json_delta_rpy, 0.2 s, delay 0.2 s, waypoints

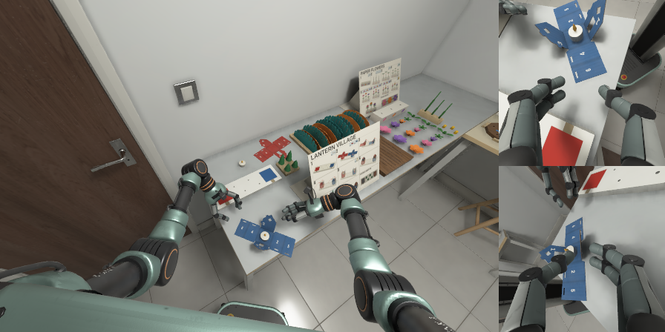R 486 -93 83, -14 83 -54, 82 -22 -54, 22, tips 0 -20 145, 12 19 147, -12 19 146. L 481 127 69, -22 -57 -79, -81 56 -17, 49, tips 0 34 145, 12 -33 147, -12 -33 147. Base. Camera 131 10 795, 64 8 -77, 13 -99 0

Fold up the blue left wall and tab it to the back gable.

{"right": {"position": {"x": 0.0, "y": -0.4, "z": 1.3}, "rotation": {"roll": 0.3, "pitch": -0.3, "yaw": 0.0}, "thumb": {"thumb_x": 0.0, "thumb_y": -0.3, "thumb_z": 0.1}, "index": {"index_x": 0.0, "index_y": 0.2, "index_z": -0.3}, "middle": {"middle_x": 0.0, "middle_y": 0.3, "middle_z": -0.1}}, "left": {"position": {"x": 16.0, "y": -20.9, "z": -7.5}, "rotation": {"roll": -4.4, "pitch": 5.0, "yaw": 9.1}, "thumb": {"thumb_x": 0.0, "thumb_y": -0.7, "thumb_z": 0.0}, "index": {"index_x": 0.0, "index_y": 0.4, "index_z": -0.1}, "middle": {"middle_x": 0.0, "middle_y": 0.7, "middle_z": -0.1}}, "base": {"forward": -0.2, "left": -0.1, "turn_left": 0.0}}
